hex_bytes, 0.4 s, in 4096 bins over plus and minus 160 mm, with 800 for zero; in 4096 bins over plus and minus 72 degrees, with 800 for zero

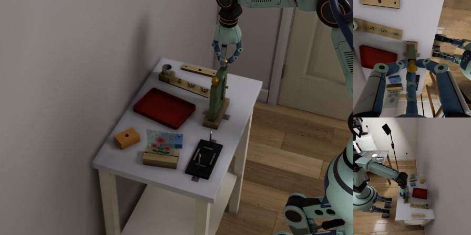R 181 1111 1496, 0 100 0, 70 0 -72, 21, tips 0 -18 147, 16 9 146, -17 9 147. Base. Camera 1315, 1 68 74, 100 -1 0

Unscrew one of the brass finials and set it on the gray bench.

8018057FF7FC7FFC1DCD48007CB80381D80F8027E380C801800800800
